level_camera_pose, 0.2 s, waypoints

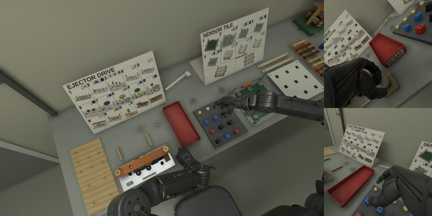R 257 777 330, -41 86 -29, -59 0 81, 24, tips 13 13 105, 13 64 105, 5 36 62, -9 34 55, -18 33 50. L 107 894 144, 0 100 0, 44 0 -90, 37, tips 12 -14 104, 20 -64 105, 6 -64 105, -8 -34 49, -19 -34 45. Base. Camera 940, 0 91 41, 100 0 0
R564694332459586471441500581024t500500500i500500500m500500500r500500500l500500500 L527723286500600500544500410037t500500500i500500500m500500500r500500500l500500500 B500500500

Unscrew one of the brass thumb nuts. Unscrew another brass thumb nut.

R564694332459587471441499581025i500501500m500499500 L527723286500600500544500410039t500501500i500499500m500498500r500500504l501500504
